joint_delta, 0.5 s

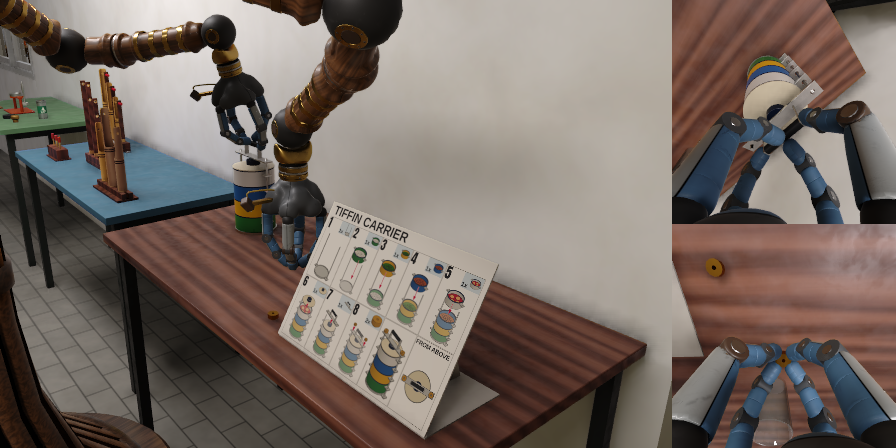R joints 67 79 -132 116 57 -60 34, 473 -333 66, 0 1 -100, 87 49 0, 14, tips 0 -18 177, 17 0 178, 0 16 178, -17 -1 177. L joints 29 59 -86 103 48 -90 -37, 690 -2 241, 26 -8 -96, 27 96 0, 62, tips 0 39 179, 11 -1 166, -1 -43 179, -12 0 166. Torso joints 403. Base. Camera -442 -1136 581, 75 57 -34, 60 -80 0

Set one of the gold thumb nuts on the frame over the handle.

R500500500500500500500486t501519488i471498480m502473481r527501482 L500495495497489505504487t500500501i499500500m500501500r500500500 B500500500
